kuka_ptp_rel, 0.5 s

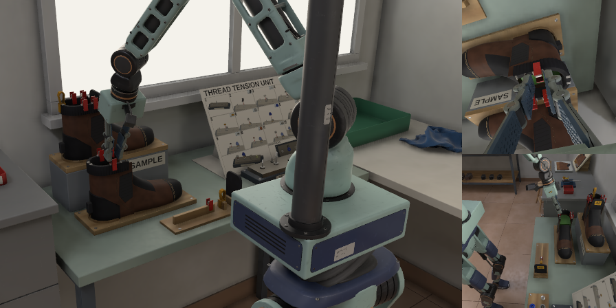R joints -30 31 -7 109 -14 21 35, 557 203 215, 37 2 -93, -4 100 0, 18. Torso joints 431. Base. Camera -682 748 757, 74 -55 -38, -58 -81 3

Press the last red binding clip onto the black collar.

PTP_REL {A1 8.06, A2 -3.87, A3 0.91, A4 11.04, A5 -0.03, A6 -8.27, A7 -6.66}
GRIP(22.4)
